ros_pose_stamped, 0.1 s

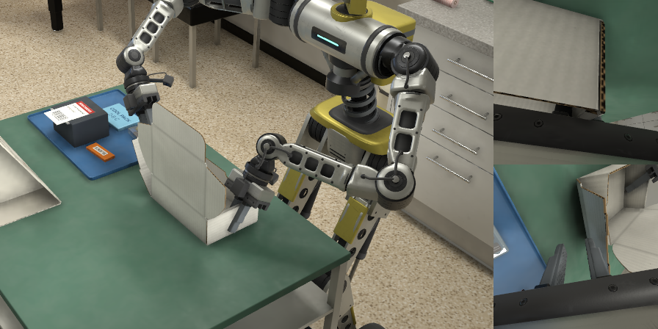R 475 -237 91, 15 70 -70, -1 70 71, 28. L 490 110 24, 55 0 -84, 0 100 0, 9. Base. Camera 1344 1138 1093, -55 -63 -56, -77 63 4
right_pose: {position: {x: 0.4750, y: -0.2373, z: 0.0905}, orientation: {x: 0.025, y: 0.920, z: 0.383, w: 0.072}}
right_gripper: {position: 0.0281}
left_pose: {position: {x: 0.4896, y: 0.1103, z: 0.0240}, orientation: {x: -0.001, y: 0.959, z: 0.001, w: 0.284}}
left_gripper: {position: 0.0092}
base: {forward: 0.0000, left: 0.0000, turn_left: 0.000}

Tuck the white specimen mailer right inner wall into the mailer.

right_pose: {position: {x: 0.4755, y: -0.1992, z: 0.0848}, orientation: {x: 0.035, y: 0.906, z: 0.415, w: 0.076}}
left_pose: {position: {x: 0.4925, y: 0.1109, z: 0.0159}, orientation: {x: -0.002, y: 0.956, z: 0.001, w: 0.294}}
left_gripper: {position: 0.0062}
